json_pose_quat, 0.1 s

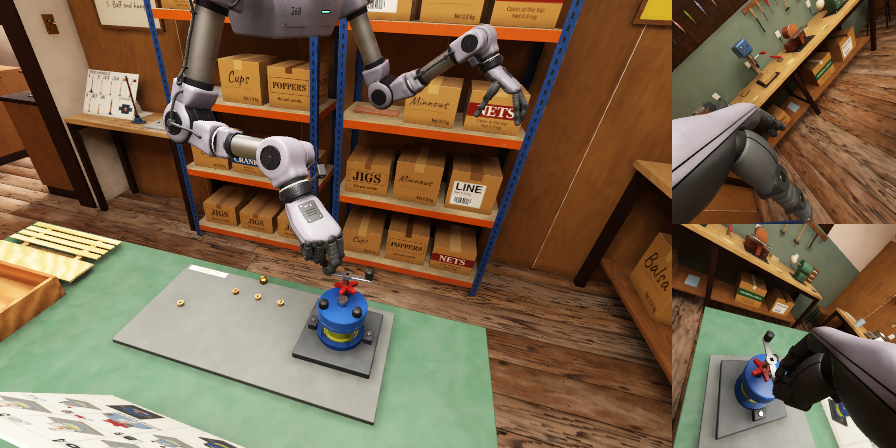R 394 -368 187, 8 2 -100, 94 -32 7, 8, tips 15 37 124, 22 60 125, 5 59 125, -12 43 56, -28 40 51. L 531 326 354, 0 0 -100, -100 0 0, 96, tips 15 12 123, 26 -105 124, 5 -106 125, -16 -106 122, -40 -102 103. Base. Camera 679 -793 612, -45 71 -55, 83 55 4
{"right": {"position": [0.394, -0.368, 0.187], "rotation": [0.015, 0.811, 0.583, 0.039], "gripper": 0.008, "thumb": [0.015, 0.037, 0.124], "index": [0.022, 0.060, 0.125], "middle": [0.005, 0.059, 0.125], "ring": [-0.012, 0.043, 0.056], "little": [-0.028, 0.040, 0.051]}, "left": {"position": [0.531, 0.326, 0.354], "rotation": [0.000, 0.707, -0.707, 0.001], "gripper": 0.096, "thumb": [0.015, 0.012, 0.123], "index": [0.026, -0.105, 0.124], "middle": [0.005, -0.106, 0.125], "ring": [-0.016, -0.106, 0.122], "little": [-0.040, -0.102, 0.103]}, "base": [0.000, 0.000, 0.000]}

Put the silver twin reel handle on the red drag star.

{"right": {"position": [0.393, -0.368, 0.186], "rotation": [0.013, 0.812, 0.583, 0.039], "gripper": 0.000, "thumb": [0.017, 0.056, 0.117], "index": [0.021, 0.049, 0.121], "middle": [0.005, 0.050, 0.121], "ring": [-0.012, 0.042, 0.056], "little": [-0.027, 0.039, 0.051]}}
